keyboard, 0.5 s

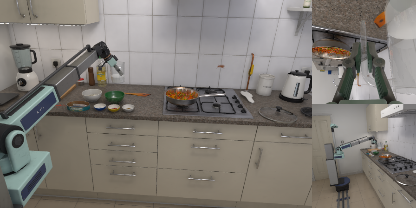R -247 467 1597, 54 82 20, -37 2 93, 9. Base. Camera 692, 1 41 91, 100 -2 0

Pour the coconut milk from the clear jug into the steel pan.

> d108 r5 s42 k1 q3 x9
